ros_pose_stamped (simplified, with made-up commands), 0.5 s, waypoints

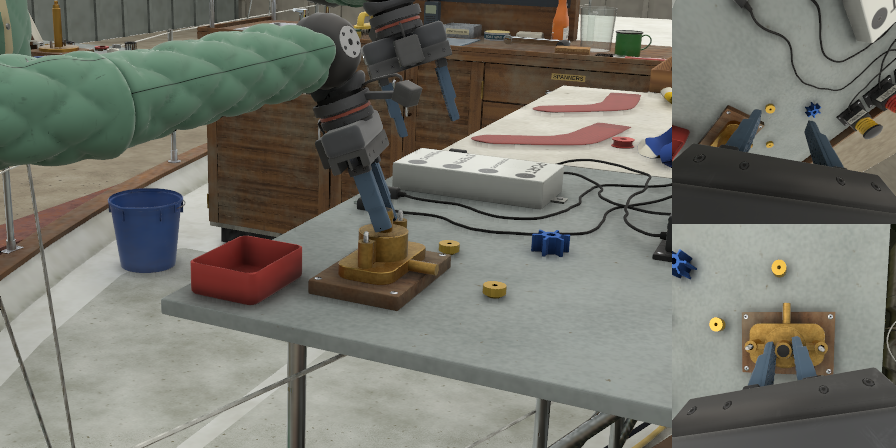R 751 -10 82, 37 3 -93, 9 -100 0, 24. L 750 189 163, 35 -4 -93, 87 39 31, 62. Camera 1071 -1118 424, -31 90 -29, 94 33 2
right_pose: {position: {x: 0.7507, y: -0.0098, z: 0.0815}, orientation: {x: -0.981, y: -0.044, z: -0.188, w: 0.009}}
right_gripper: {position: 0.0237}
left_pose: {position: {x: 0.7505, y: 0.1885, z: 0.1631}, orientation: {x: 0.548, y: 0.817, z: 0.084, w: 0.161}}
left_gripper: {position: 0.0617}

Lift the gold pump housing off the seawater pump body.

right_pose: {position: {x: 0.7508, y: -0.0090, z: 0.0950}, orientation: {x: -0.981, y: -0.043, z: -0.188, w: 0.009}}
right_gripper: {position: 0.0000}
left_pose: {position: {x: 0.7504, y: 0.1885, z: 0.1632}, orientation: {x: 0.548, y: 0.817, z: 0.084, w: 0.161}}
